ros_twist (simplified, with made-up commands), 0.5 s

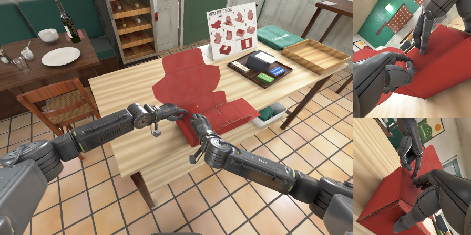R 523 -84 867, 52 -8 -85, 80 40 45, 81, tips 13 -10 103, 18 88 105, 3 89 105, -11 90 102, -23 87 86. L 580 0 861, 24 -30 -92, -56 73 -39, 0, tips 28 -65 80, 24 -93 102, 4 -34 54, -9 -32 50, -18 -32 46. Base. Head 0 50. Camera 130 0 1417, 64 0 -77, 0 -100 0

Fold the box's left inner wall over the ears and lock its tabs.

right_twist: {linear: {x: 0.002, y: 0.000, z: 0.001}, angular: {x: 0.00, y: 0.00, z: 0.00}}
right_gripper: {position: 0.081}
right_thumb: {thumb_x: 0.000, thumb_y: 0.000, thumb_z: 0.000}
right_index: {index_x: 0.000, index_y: 0.000, index_z: 0.000}
right_middle: {middle_x: 0.000, middle_y: 0.000, middle_z: 0.000}
right_ring: {ring_x: 0.000, ring_y: 0.000, ring_z: 0.000}
right_little: {little_x: 0.000, little_y: 0.000, little_z: 0.000}
left_twist: {linear: {x: -0.014, y: 0.059, z: 0.049}, angular: {x: -0.02, y: 0.01, z: -0.01}}
left_gripper: {position: 0.000}
left_thumb: {thumb_x: 0.000, thumb_y: 0.000, thumb_z: 0.000}
left_index: {index_x: 0.000, index_y: 0.004, index_z: 0.001}
left_middle: {middle_x: 0.000, middle_y: 0.000, middle_z: 0.000}
left_ring: {ring_x: 0.000, ring_y: 0.000, ring_z: 0.000}
left_little: {little_x: 0.000, little_y: 0.000, little_z: 0.000}
cmd_vel: {linear: {x: 0.000, y: 0.000}, angular: {z: 0.000}}
head: {pan: 0.00, tilt: 0.00}
